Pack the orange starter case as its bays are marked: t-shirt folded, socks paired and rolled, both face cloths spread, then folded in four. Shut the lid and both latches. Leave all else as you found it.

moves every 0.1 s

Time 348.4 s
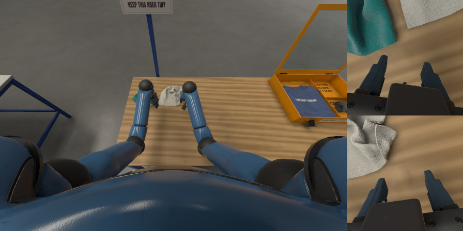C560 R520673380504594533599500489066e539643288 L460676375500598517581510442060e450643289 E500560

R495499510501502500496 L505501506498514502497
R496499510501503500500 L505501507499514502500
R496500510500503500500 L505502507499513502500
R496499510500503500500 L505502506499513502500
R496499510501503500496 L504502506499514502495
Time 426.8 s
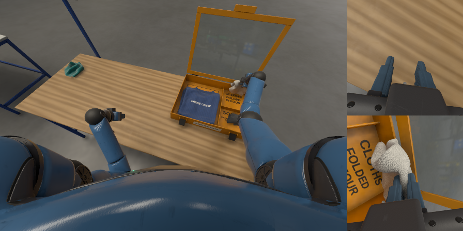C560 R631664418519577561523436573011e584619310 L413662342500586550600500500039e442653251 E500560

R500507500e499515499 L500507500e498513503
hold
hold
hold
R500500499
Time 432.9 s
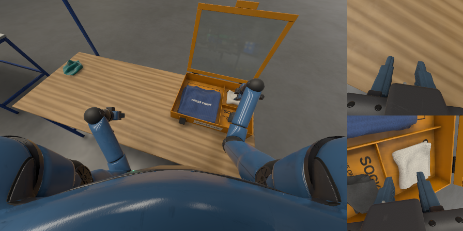C560 R608660382515588545527453584041e570641288 L413660342500586550600500500039e441653252 E500560

hold
hold
R485497496500505504500
R470494491501511508503
R465493490501513509500
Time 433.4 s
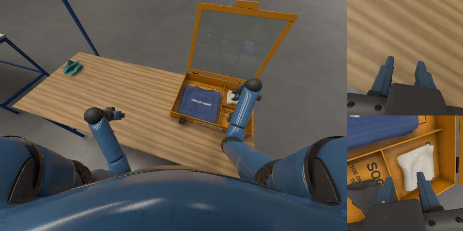C560 R602659380513589544536454581041e567642287 L413660342500586550600500500039e441653252 E500560

R465494490501512509505
R466495491501512509500
R466496491501511509500
R466496491501511508500
R465496491501511508503
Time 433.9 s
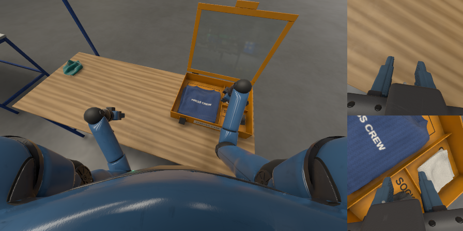C560 R583656374508590544560461569046e561645283 L413660342500586550600500500039e441653252 E500560

R465496492501511507500
R465498492500511507500
R465498493501511507500
R465499493501510506503
R465500493500510506500
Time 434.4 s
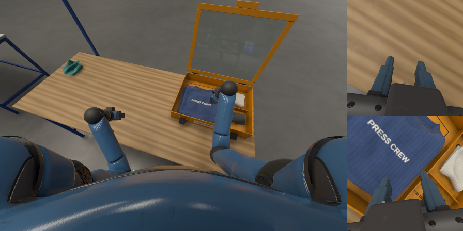C560 R563655370506590544578468554052e554647279 L413660342500586550600500500039e441653252 E500560

R466499494500510506500
R465500494500510506500
R465500494500510505503
R465500494500510505500
R465500494501509506500
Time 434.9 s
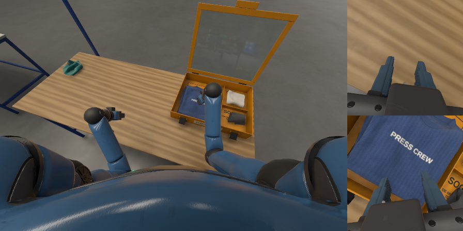C560 R544655367506590543590477537055e548648277 L413660342500586550600500500039e441653252 E500560

R465500494501509506500
R464500495501509506500
R464501495500509506500
R464501496500509506503
R464501496501509506500
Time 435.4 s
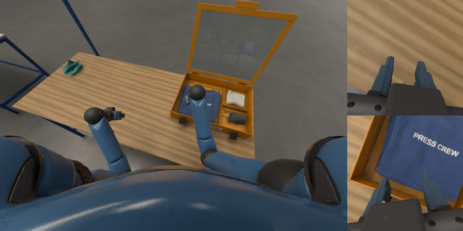C560 R524656364503590543597487520055e542648276 L413660342500586550600500500039e441653252 E500560

R465501496501508506505
R464502496500508506500
R464503496500508506500
R464503497501508506500
R466503497500507505500
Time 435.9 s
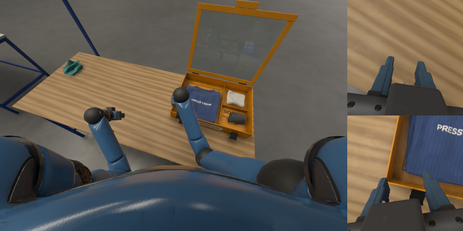C560 R504657362501590544600497504060e536647276 L413660342500586550600500500039e441653252 E500560

R479502498500504503500
hold
R500500500500500501500
hold
hold
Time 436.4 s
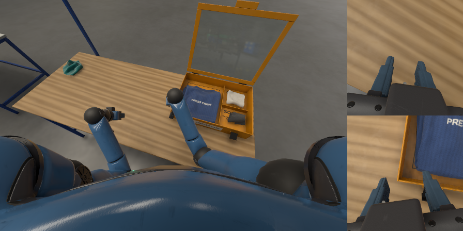C560 R499658362500590544600500500060e534646277 L413660342500586550600500500039e441653252 E500560

B500502500
R500499499 B501506499
B502510498
B503514498
B503517497
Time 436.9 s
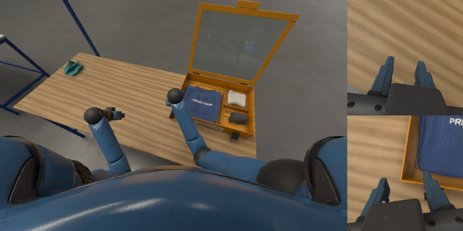C560 R499657362499590544600500500060e533646277 L412660342500586551600500500039e441653252 E500560

B503521496
B504525496
B505528495
B506531494
B506535494
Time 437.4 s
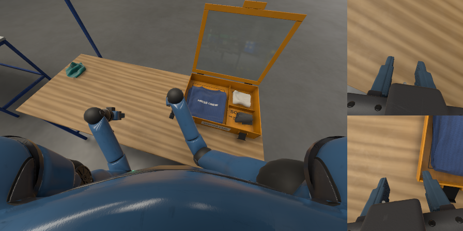C560 R499657362500590544600500500060e532646277 L413660342500586551600500500039e439653253 E500560

B507539494
B508542493
B508545492
B508547491
B509550491
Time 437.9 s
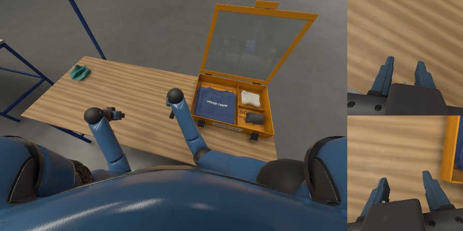C560 R499657362500590544600500500060e534646277 L413660342500586550600500500039e441653252 E500560

B510553491
B510555490
B510557490
B511560490
B511562489
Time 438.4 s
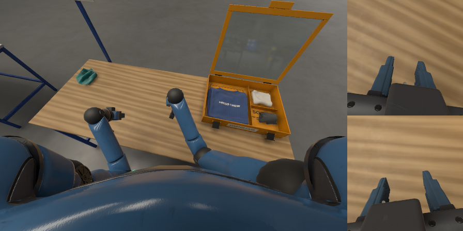C560 R499657362500590544600500500060e533646277 L413660342500586550600500500039e441653252 E500560

B511563489
B512564489
B512566489
B512567488
B512568488
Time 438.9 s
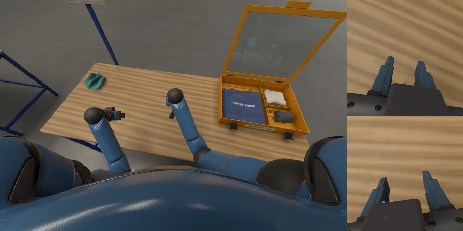C560 R499657362500590544600500500060e534646277 L413660342500586550600500500039e441653252 E500560

B513569488
B513569488
B513569488
B512568488
B512568488
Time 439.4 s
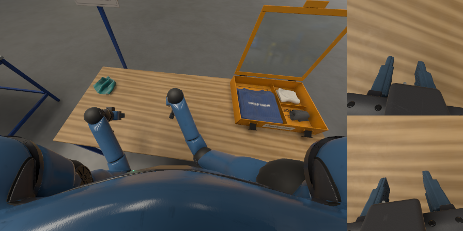C560 R499657362500590544600500500060e534646277 L413660342500586550600500500039e441653252 E500560

B512568488
B513568488
B512566488
B512565488
B512564489
